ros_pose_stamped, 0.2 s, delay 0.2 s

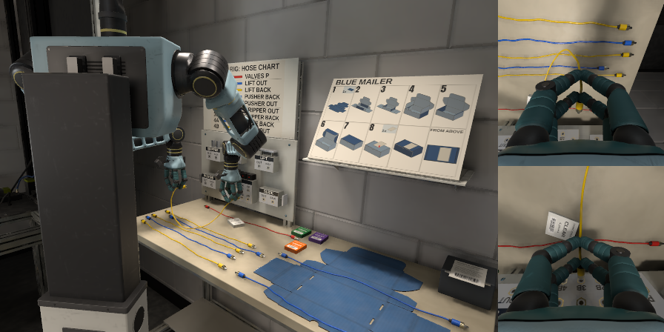R 534 -225 103, 0 0 -100, 58 81 0, 0, tips 19 -6 129, 19 4 129, -19 6 129, -19 -8 130. L 456 -6 166, 1 1 -100, 57 82 1, 0, tips 19 5 131, 19 -5 132, -19 -9 130, -19 4 128. Base. Camera -730 -427 520, 97 10 -21, 10 -99 2
right_pose: {position: {x: 0.5340, y: -0.2249, z: 0.1027}, orientation: {x: 0.306, y: 0.952, z: 0.001, w: 0.001}}
right_gripper: {position: 0.0000}
right_thumb: {thumb_x: 0.0186, thumb_y: -0.0064, thumb_z: 0.1290}
right_index: {index_x: 0.0186, index_y: 0.0042, index_z: 0.1285}
right_middle: {middle_x: -0.0186, middle_y: 0.0062, middle_z: 0.1293}
right_ring: {ring_x: -0.0186, ring_y: -0.0082, ring_z: 0.1301}
left_pose: {position: {x: 0.4555, y: -0.0060, z: 0.1660}, orientation: {x: 0.296, y: 0.955, z: 0.007, w: 0.001}}
left_gripper: {position: 0.0000}
left_thumb: {thumb_x: 0.0185, thumb_y: 0.0047, thumb_z: 0.1313}
left_index: {index_x: 0.0186, index_y: -0.0052, index_z: 0.1323}
left_middle: {middle_x: -0.0186, middle_y: -0.0089, middle_z: 0.1303}
left_ring: {ring_x: -0.0186, ring_y: 0.0035, ring_z: 0.1279}
base: {forward: 0.0000, left: 0.0000, turn_left: 0.000}

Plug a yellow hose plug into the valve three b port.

right_pose: {position: {x: 0.5401, y: -0.2298, z: 0.0991}, orientation: {x: 0.306, y: 0.952, z: 0.001, w: 0.002}}
right_thumb: {thumb_x: 0.0186, thumb_y: 0.0047, thumb_z: 0.1237}
right_index: {index_x: 0.0186, index_y: -0.0121, index_z: 0.1191}
right_middle: {middle_x: -0.0186, middle_y: -0.0122, middle_z: 0.1192}
right_ring: {ring_x: -0.0186, ring_y: 0.0124, ring_z: 0.1185}
left_pose: {position: {x: 0.4556, y: -0.0060, z: 0.1660}, orientation: {x: 0.296, y: 0.955, z: 0.006, w: 0.001}}
left_gripper: {position: 0.0002}
left_thumb: {thumb_x: 0.0185, thumb_y: -0.0124, thumb_z: 0.1220}
left_index: {index_x: 0.0186, index_y: 0.0212, index_z: 0.1158}
left_middle: {middle_x: -0.0186, middle_y: 0.0117, middle_z: 0.1185}
left_ring: {ring_x: -0.0186, ring_y: -0.0125, ring_z: 0.1190}
base: {forward: 0.0000, left: -0.0001, turn_left: 0.000}
